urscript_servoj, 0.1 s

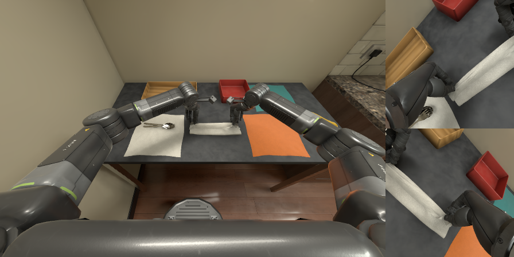R joints 60 42 -66 86 61 -72 31, 523 -223 50, -30 0 -95, 94 17 -29, 0, tips 15 39 125, 21 50 126, 6 50 126, -13 47 122, -28 49 109. L joints 69 11 -78 72 54 -75 51, 529 -13 49, -30 0 -95, -94 17 29, 0, tips 15 -41 125, 21 -52 126, 8 -49 126, -13 -47 122, -27 -49 109. Torso joints 368. Base. Head 0 53. Camera 70 -2 592, 60 0 -80, 0 -100 0
servoj([1.0539, 0.7413, -1.1579, 1.5017, 1.0623, -1.2576, 0.5408]) # right
rq_move(255) # right
set_thumb([0.015, 0.039, 0.125]) # right
set_index([0.021, 0.050, 0.126]) # right
set_middle([0.006, 0.050, 0.126]) # right
set_ring([-0.013, 0.047, 0.122]) # right
set_little([-0.028, 0.049, 0.109]) # right
servoj([1.1979, 0.1979, -1.3654, 1.2569, 0.9440, -1.3103, 0.8937]) # left
rq_move(255) # left
set_thumb([0.015, -0.041, 0.125]) # left
set_index([0.021, -0.052, 0.126]) # left
set_middle([0.008, -0.049, 0.126]) # left
set_ring([-0.013, -0.047, 0.122]) # left
set_little([-0.027, -0.049, 0.109]) # left
set_torso([0.368])
set_base([0.000, 0.000, 0.0000])
set_head([0.0005, 0.9182])

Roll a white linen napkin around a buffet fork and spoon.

servoj([1.0539, 0.7296, -1.1584, 1.4753, 1.0690, -1.2537, 0.5257]) # right
rq_move(254) # right
set_thumb([0.020, 0.077, 0.105]) # right
set_index([0.019, 0.029, 0.115]) # right
set_middle([0.005, 0.037, 0.120]) # right
set_ring([-0.013, 0.048, 0.122]) # right
set_little([-0.028, 0.050, 0.109]) # right
servoj([1.1982, 0.1898, -1.3685, 1.2323, 0.9517, -1.3015, 0.8823]) # left
set_thumb([0.020, -0.078, 0.106]) # left
set_index([0.019, -0.030, 0.116]) # left
set_middle([0.005, -0.037, 0.120]) # left
set_base([0.000, 0.000, -0.0001])
